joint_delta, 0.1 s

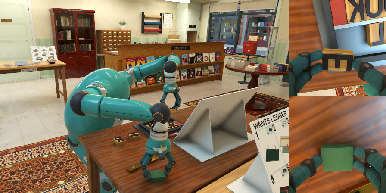R joints 108 97 -80 78 -76 89 -22, 515 -525 25, 0 0 -100, -88 -47 0, 48, tips 0 -34 145, 12 32 147, -12 31 147. L joints 137 47 -81 103 -71 85 -54, 450 -9 93, 7 -6 -100, -76 -65 -2, 45, tips 0 31 145, 12 -31 146, -12 -31 146. Torso joints 369. Base. Camera 675 -1169 529, -30 90 -30, 95 32 2

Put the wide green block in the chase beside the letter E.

R499500500500500499500483t500518495i500488497m500489497 L489471527501477506336485t500484495i500514497m500514497 B500500500
